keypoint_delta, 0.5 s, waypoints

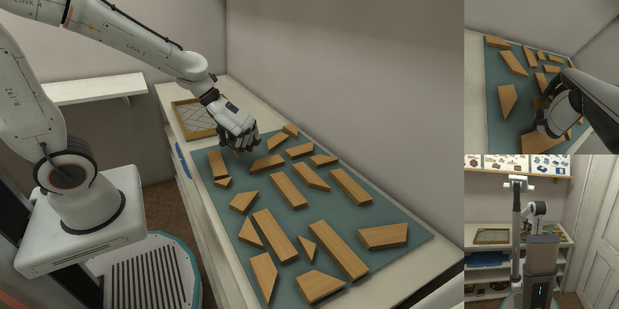R 20 434 585, 0 100 1, 94 0 -34, 11, tips 24 43 155, 25 88 157, 9 64 89, -14 61 80, -31 60 72. Base. Camera 1326, 0 61 79, 100 0 0

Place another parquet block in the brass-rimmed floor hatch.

R518481694511501485491501510t501512495i502488494m500500500r500500500l501500500 B500500500
